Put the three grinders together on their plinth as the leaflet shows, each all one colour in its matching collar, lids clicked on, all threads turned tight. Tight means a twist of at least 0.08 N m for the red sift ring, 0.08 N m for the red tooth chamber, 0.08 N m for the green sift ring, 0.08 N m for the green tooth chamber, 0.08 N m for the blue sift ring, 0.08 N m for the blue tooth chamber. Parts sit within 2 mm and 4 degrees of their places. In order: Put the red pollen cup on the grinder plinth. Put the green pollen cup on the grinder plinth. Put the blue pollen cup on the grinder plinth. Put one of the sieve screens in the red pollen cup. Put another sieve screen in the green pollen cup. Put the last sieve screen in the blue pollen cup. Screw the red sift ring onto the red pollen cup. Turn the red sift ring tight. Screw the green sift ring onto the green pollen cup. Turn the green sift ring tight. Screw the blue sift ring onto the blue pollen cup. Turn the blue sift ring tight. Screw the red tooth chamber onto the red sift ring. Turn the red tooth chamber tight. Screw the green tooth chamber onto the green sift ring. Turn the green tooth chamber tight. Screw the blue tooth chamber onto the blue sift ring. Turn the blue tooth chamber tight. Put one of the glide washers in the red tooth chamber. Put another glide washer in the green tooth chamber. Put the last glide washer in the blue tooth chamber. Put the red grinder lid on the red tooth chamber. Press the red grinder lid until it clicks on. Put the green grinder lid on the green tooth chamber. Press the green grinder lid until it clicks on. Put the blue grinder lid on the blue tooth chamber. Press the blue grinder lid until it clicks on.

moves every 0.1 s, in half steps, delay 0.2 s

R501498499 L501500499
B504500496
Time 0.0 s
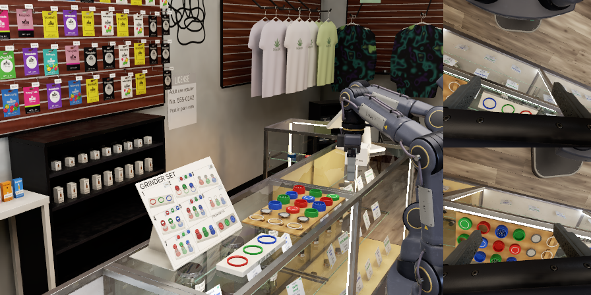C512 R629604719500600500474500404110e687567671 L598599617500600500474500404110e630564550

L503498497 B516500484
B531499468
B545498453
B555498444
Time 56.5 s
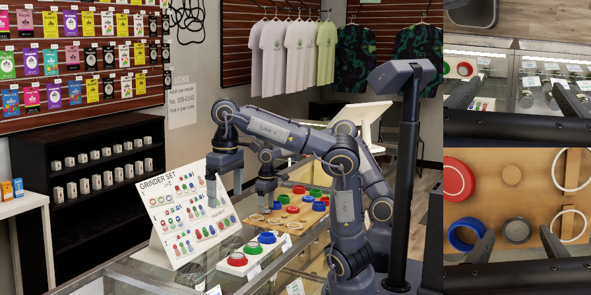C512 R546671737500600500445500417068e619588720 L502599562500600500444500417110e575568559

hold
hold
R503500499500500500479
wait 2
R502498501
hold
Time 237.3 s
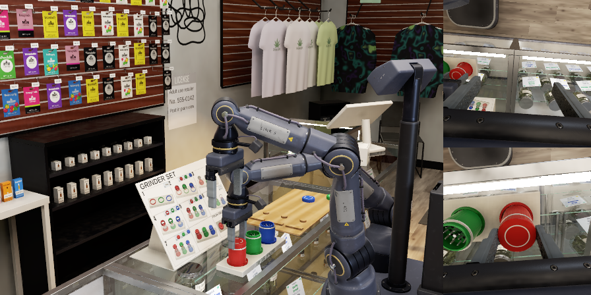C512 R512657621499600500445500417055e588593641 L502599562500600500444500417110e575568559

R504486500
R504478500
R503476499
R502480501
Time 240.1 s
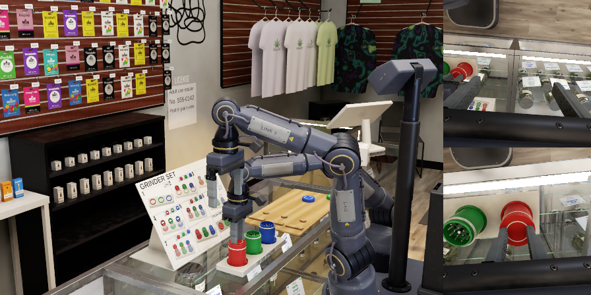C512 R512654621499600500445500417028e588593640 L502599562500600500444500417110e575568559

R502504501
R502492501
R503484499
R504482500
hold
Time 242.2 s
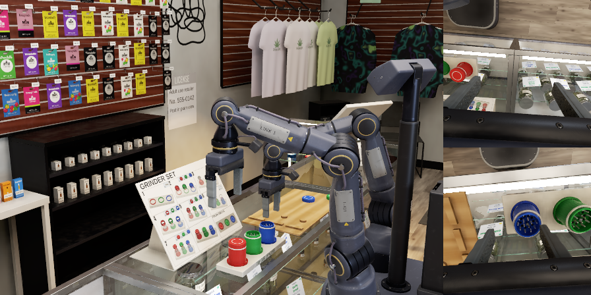C512 R545648669500600500445500417068e619568664 L502599562500600500444500417110e575568559

R584502615
R584506615
R584514615
R583520612
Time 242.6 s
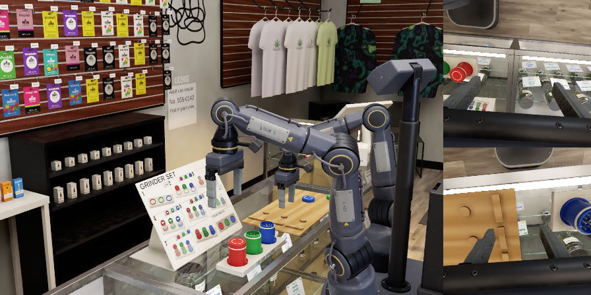C512 R562649693500600500445500417068e633565676 L502599562500600500444500417110e575568559

R584522615
R582524614
R581524612
R583524612e507504517
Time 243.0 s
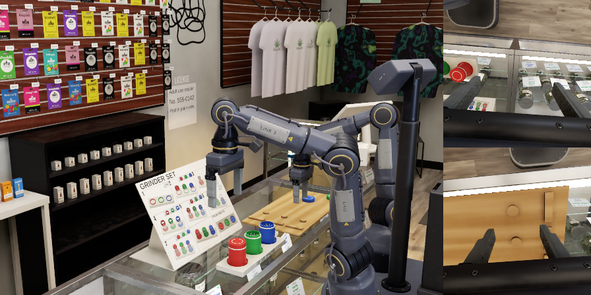C512 R579653717500600500445500417068e644565686 L502599562500600500444500417110e575568559

R584524615
R580524613
R581526616
R580524613
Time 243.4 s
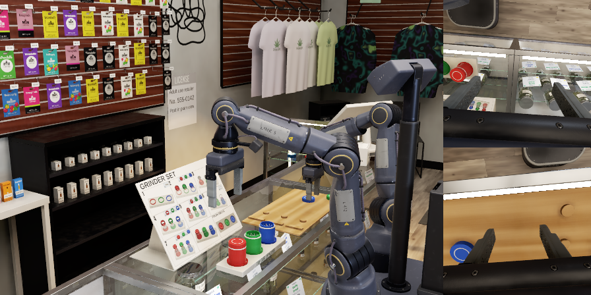C512 R595658740500600500445500417068e646566690 L502599562500600500444500417110e575568559

R584524615
R581524612
R577522605
R567518594
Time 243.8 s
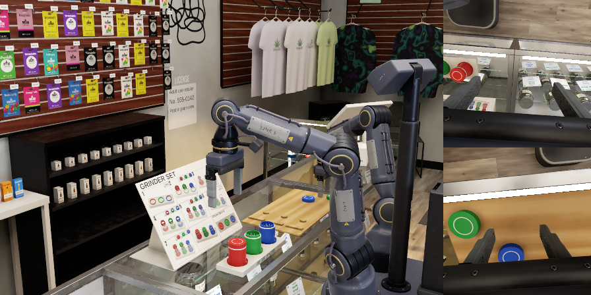C512 R612664763500600500445500417068e639569697 L502599562500600500444500417110e575568559

R547512563
R527506536
R509500513
hold
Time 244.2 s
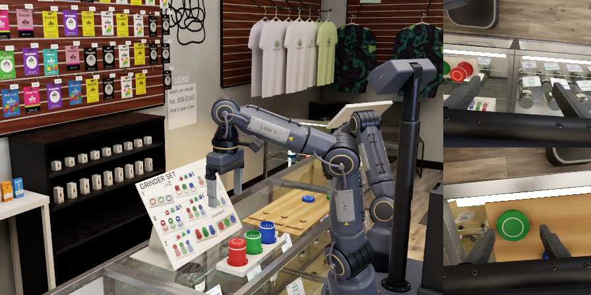C512 R624667780500600500445500417068e634575709 L502599562500600500444500417110e575568559

hold
hold
hold
hold
hold
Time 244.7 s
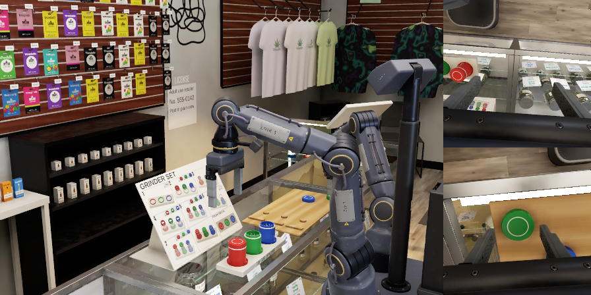C512 R624667781500600500445500417068e633576710 L502599562500600500444500417110e575568559

R500498496
hold
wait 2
R503506499e490504502
R504514497
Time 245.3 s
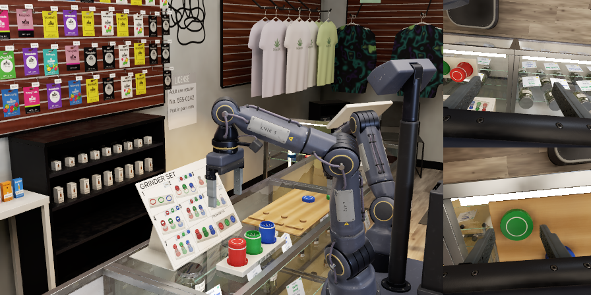C512 R624667781500600500445500417068e634576710 L502599562500600500444500417110e575568559

R504522497
R504524497
R503520499
R501514498
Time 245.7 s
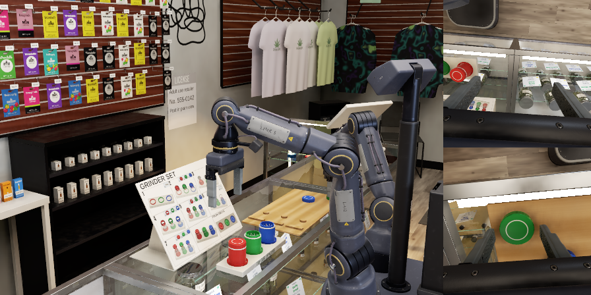C512 R624671781500600500445500417068e632577711 L502599562500600500444500417110e575568559

R501508498
hold
hold
hold
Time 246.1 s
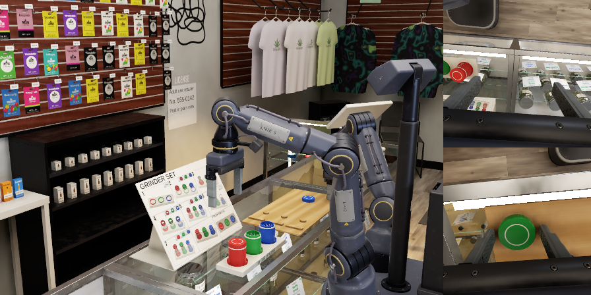C512 R624674781500600500445500417068e631578712 L502599562500600500444500417110e575568559

R501498498500500500460
R501498498500500500460
R503498499500500500460
hold
R502498501500500500460
R500498500500500500490
R499494497500500500490
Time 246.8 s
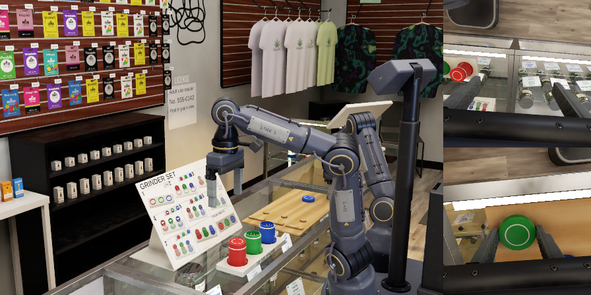C512 R624673781500600500445500417055e631578712 L502599562500600500444500417110e575568559

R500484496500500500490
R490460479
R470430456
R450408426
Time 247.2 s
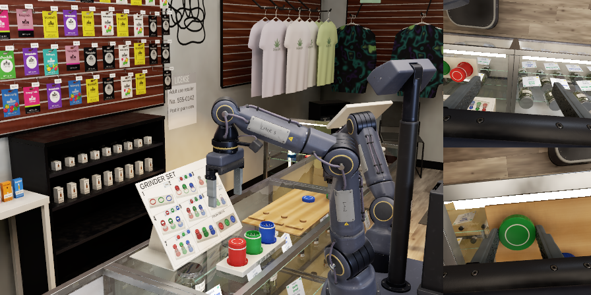C512 R624671780501600500445500417055e632577711 L502599562500600500444500417110e575568559

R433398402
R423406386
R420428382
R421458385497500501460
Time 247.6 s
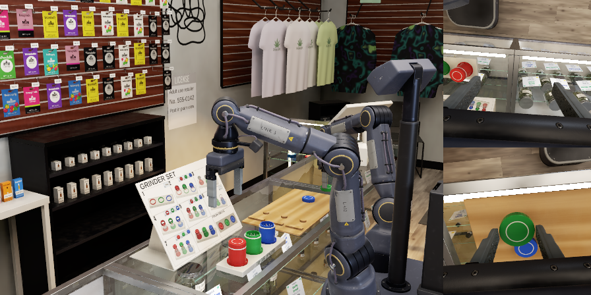C512 R612653764500600501445501417056e640569698 L502599562500600500444500417110e575568559

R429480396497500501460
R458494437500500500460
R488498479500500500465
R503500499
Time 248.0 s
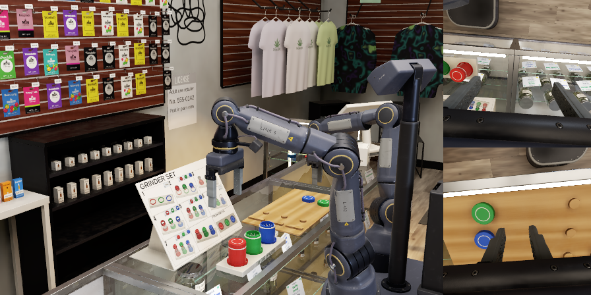C512 R597645743500600500445500417028e652567691 L502599562500600500444500417110e575568559

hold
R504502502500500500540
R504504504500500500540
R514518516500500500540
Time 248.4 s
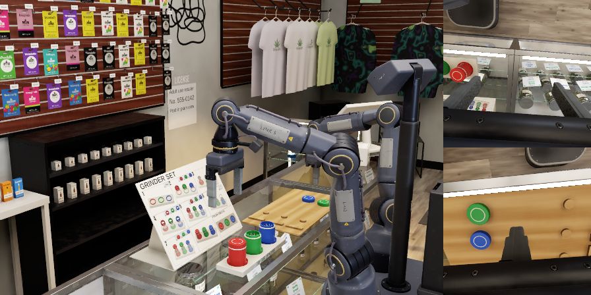C512 R597645742500600500445500417000e653567691 L502599562500600500444500417110e575568559

R527536536499500502540
R539556553499500502540
R548572566500500500538
R549576569
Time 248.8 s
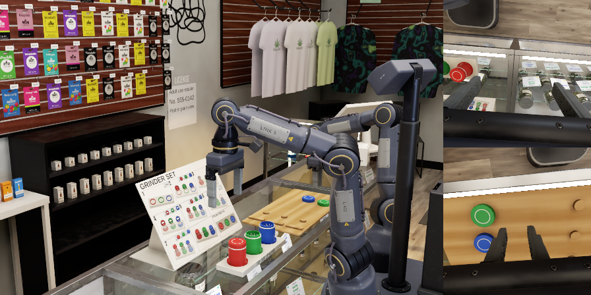C512 R600650747500600500445500417038e651567691 L502599562500600500444500417110e575568559

R543566562
R533548545
R521528526
R510510512
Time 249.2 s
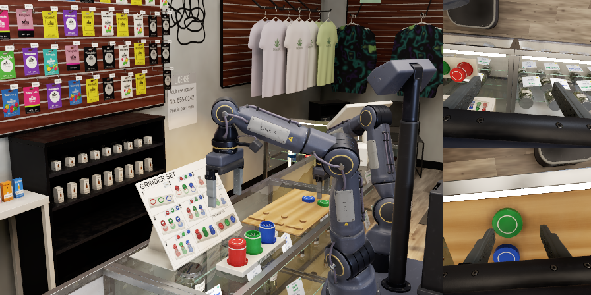C512 R609665760500600500445500417068e640569697 L502599562500600500444500417110e575568559

hold
hold
hold
R500506496
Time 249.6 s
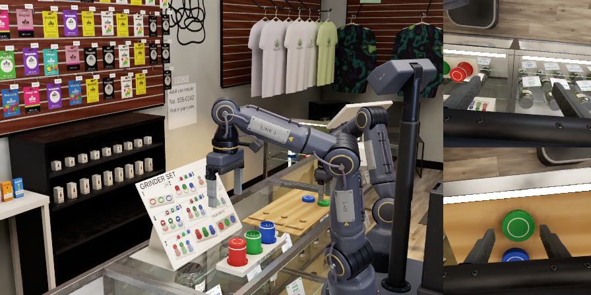C512 R611668763500600500445500417068e637570700 L502599562500600500444500417110e575568559

R500512496
R502518496
R503522499
R503520499
R503514499
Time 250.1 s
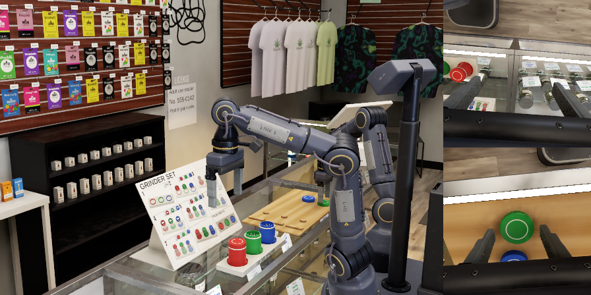C512 R611670762500600500445500417068e636571700 L502599562500600500444500417110e575568559

R501506498
hold
hold
hold
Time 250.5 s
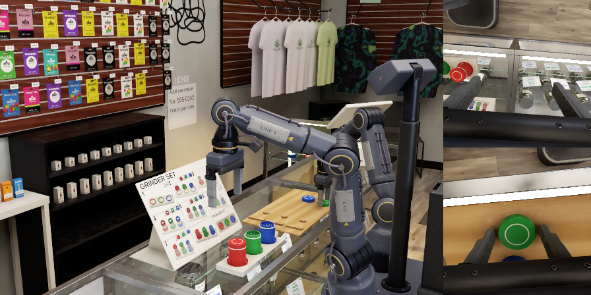C512 R611673762500600500445500417068e635571702 L502599562500600500444500417110e575568559

R503500499500500500460
R503500499500500500460
R503500499500500500460
hold
R501498498500500500460
R501498498500500500490
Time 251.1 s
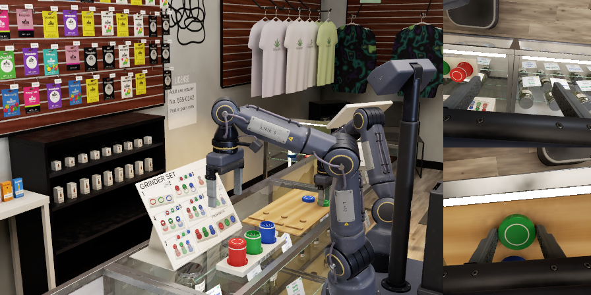C512 R611673762500600500445500417055e635571702 L502599562500600500444500417110e575568559

R498494495500500500490
R493484488500500500490
R478460464
R455430433
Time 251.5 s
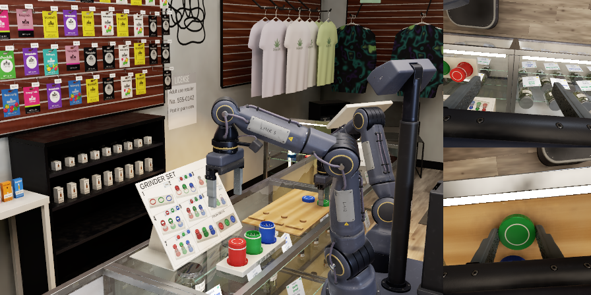C512 R610673762500600500445500417055e635571701 L502599562500600500444500417110e575568559

R435408405
R424400388
R422414383
R422438383
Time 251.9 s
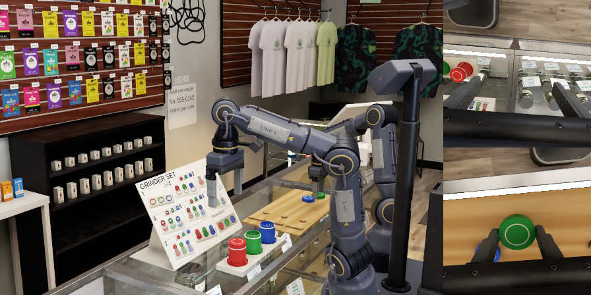C512 R600658747500600500445500417055e644567693 L502599562500600500444500417110e575568559

R420464382
R418484381e473494478
R421498385e459492471
R419500380e448492465
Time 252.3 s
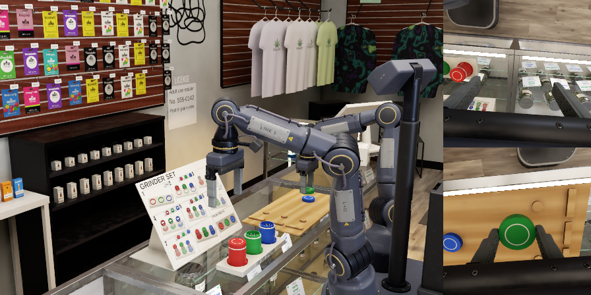C512 R583647723500600501445501417055e650566689 L502599562500600500444500417110e575568559

R422500383
R418498381
R419500384
R421500385
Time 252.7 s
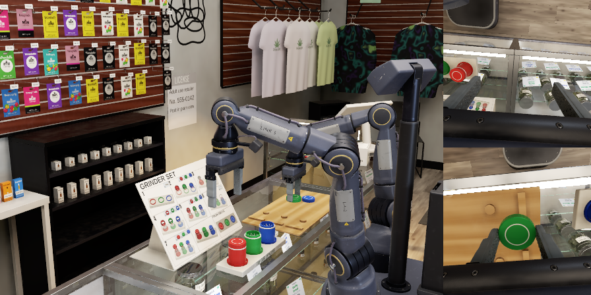C512 R566647699501600500445501417055e640565682 L502599562500600500444500417110e575568559

R421502385
R420504382e426518437
R421510385e426524434
R420514382e424530433
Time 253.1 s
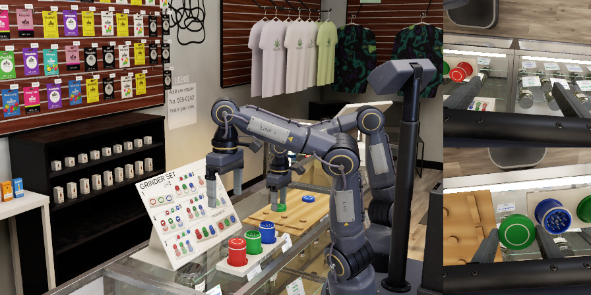C512 R549647675501600500445501417055e626566672 L502599562500600500444500417110e575568559

R423514390e427536439
R429512396
R446510420
R468506453
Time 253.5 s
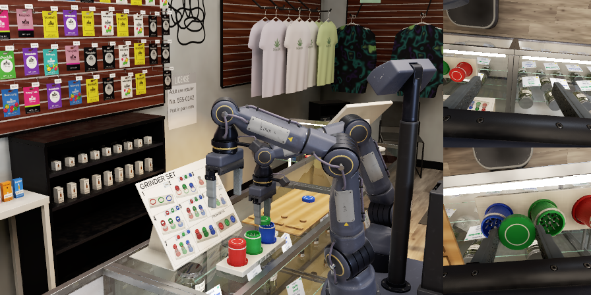C512 R532650651501600500445501417055e610572659 L502599562500600500444500417110e575568559

R486500479
hold
R502498501
hold
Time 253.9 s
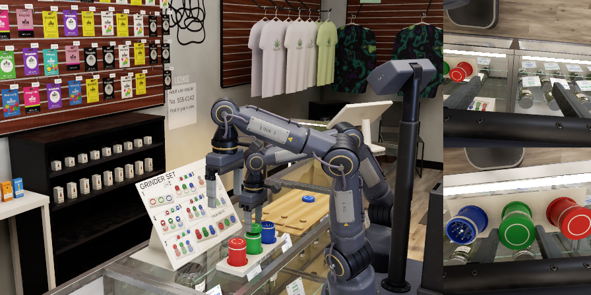C512 R526651642500600500445500417055e602577652 L502599562500600500444500417110e575568559

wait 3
R505498503
hold
R503498504
hold
hold
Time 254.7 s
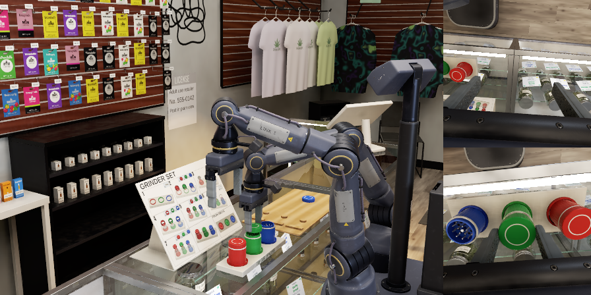C512 R526652642500600500445500417055e602577652 L502599562500600500444500417110e575568559

R503504499
R500508500
R500512500
R502512501
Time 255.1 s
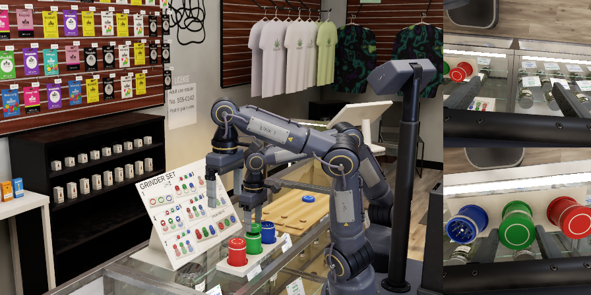C512 R526652642500600500445500417055e602577652 L502599562500600500444500417110e575568559

R504514500
R504512500
R504508502
R502506501
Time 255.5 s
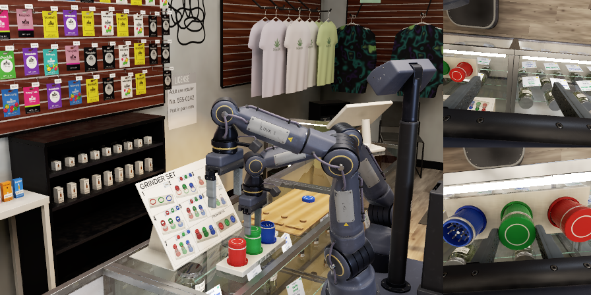C512 R526655642500600500445500417055e601578652 L502599562500600500444500417110e575568559

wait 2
R502502501500500500513
R502500501
hold
R502498501
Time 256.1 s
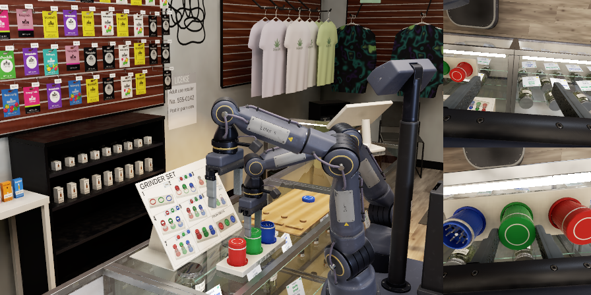C512 R526656642500600500445500417055e601578652 L502599562500600500444500417110e575568559

R504492502
R504484500
R504482500
R503484499
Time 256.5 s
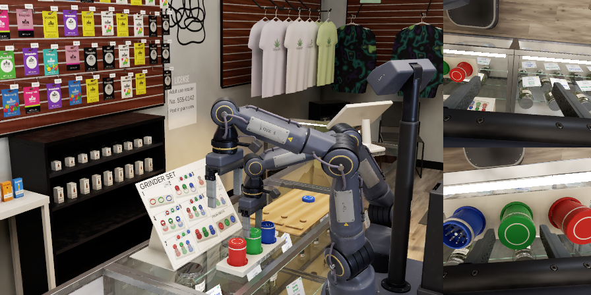C512 R525656642500600500445500417068e601578652 L502599562500600500444500417110e575568559

hold
hold
R504498502
hold
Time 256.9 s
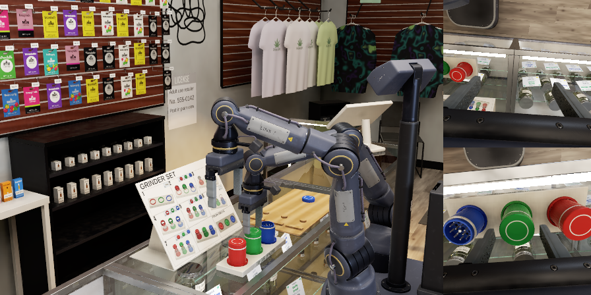C512 R526653642500600500445500417068e602578652 L502599562500600500444500417110e575568559

R504498502500500500460
hold
hold
hold
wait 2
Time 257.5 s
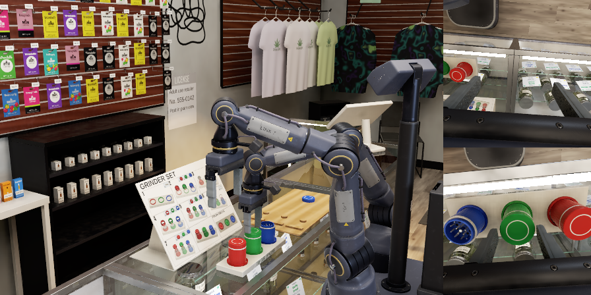C512 R526653642500600500445500417051e602578652 L502599562500600500444500417110e575568559

R503500499
R504506500
R504512500
R504514502
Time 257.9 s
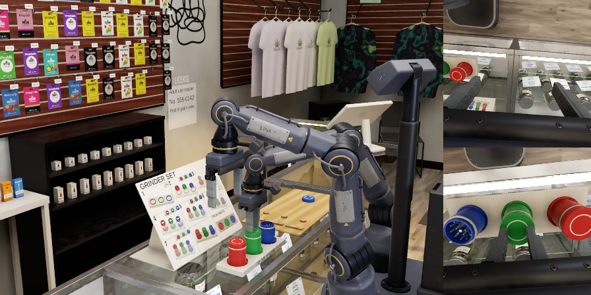C512 R526653642500600500445500417028e602578652 L502599562500600500444500417110e575568559

R504518502
R504526502500500500500
R504530502
hold
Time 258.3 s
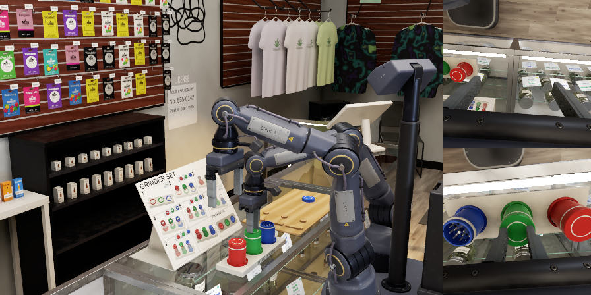C512 R526654642500600500445500417028e602578652 L502599562500600500444500417110e575568559

hold
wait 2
R504516502
R504504502
R504492502
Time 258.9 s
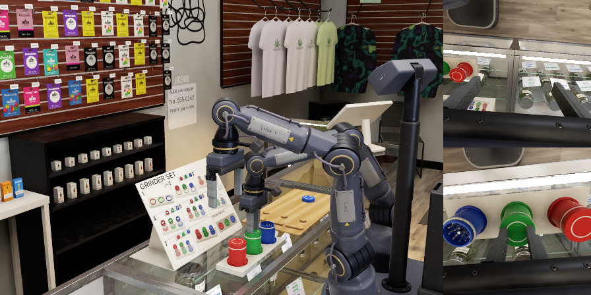C512 R526654642499600500445500417028e602578652 L502599562500600500444500417110e575568559

R504484502
R504482502
hold
hold
